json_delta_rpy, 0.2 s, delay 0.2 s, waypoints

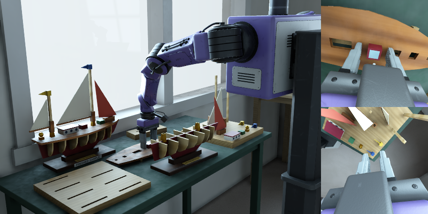R 524 -368 281, 0 0 -100, 81 -58 0, 24. L 593 121 37, 0 0 -100, 12 -99 0, 55. Base. Camera -639 1109 598, 74 -63 -24, -66 -75 -2

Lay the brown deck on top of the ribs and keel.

{"right": {"position": {"x": 0.2, "y": 0.6, "z": -0.6}, "rotation": {"roll": 0.0, "pitch": 0.0, "yaw": -0.3}}, "left": {"position": {"x": 0.3, "y": -0.1, "z": 0.2}, "grip": 0.00}, "base": {"forward": 0.2, "left": 0.0, "turn_left": 0.0}}
